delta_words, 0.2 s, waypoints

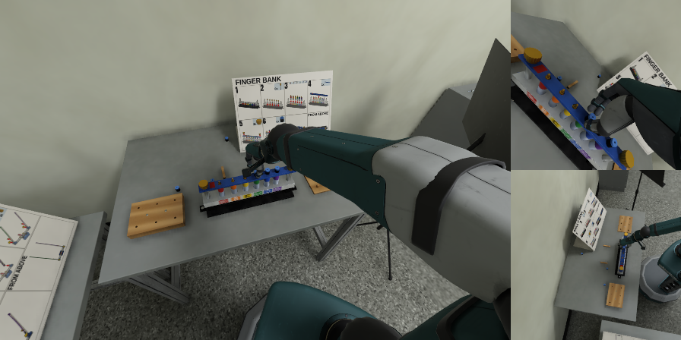R 1 477 395, 0 100 0, -41 0 91, 17, tips 14 30 124, 24 61 126, 6 64 125. Base. Head 22 50. Camera 1428, 0 77 64, 100 0 0

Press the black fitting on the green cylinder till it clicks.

R tipaway 0 open 2t501500500i500503500m500500500
